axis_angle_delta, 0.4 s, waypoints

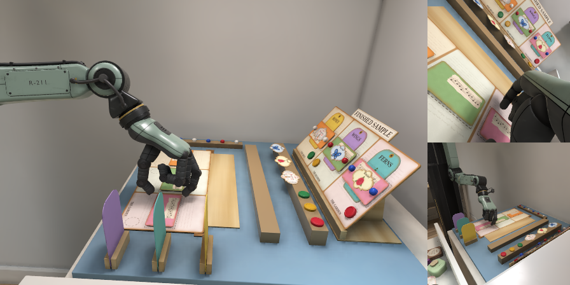R 525 -137 40, -9 -19 -98, 94 -34 -2, 38, tips 20 17 140, 20 95 141, 8 52 89, -13 48 79. Camera 440 -684 378, 30 88 -37, 95 -31 4

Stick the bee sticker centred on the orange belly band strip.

position: 3.0 -0.6 3.1; gripper: 3.9; thumb: -0.1 0.0 0.0; index: 0.0 0.1 0.0; middle: 0.0 0.0 0.0; ring: 0.0 0.0 0.0
